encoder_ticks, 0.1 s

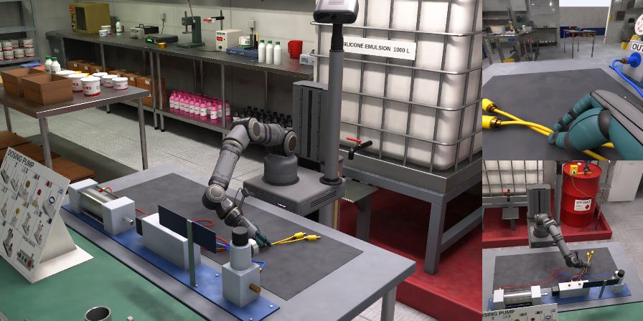R joints -9 59 17 64 45 64 -50, 479 322 893, -63 32 -71, 48 88 -4, 0, tips 13 31 105, 14 47 106, 5 36 63. Torso joints 527. Base. Camera 1543 1315 1696, -65 -68 -34, -72 70 -2
1950,2723,2243,2776,2558,2775,1476,0,13,31,105,14,47,106,5,36,63,527,0,0,2048

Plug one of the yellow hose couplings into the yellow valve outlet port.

1949,2724,2242,2778,2558,2774,1476,0,13,37,105,15,40,105,5,37,62,527,0,0,2048
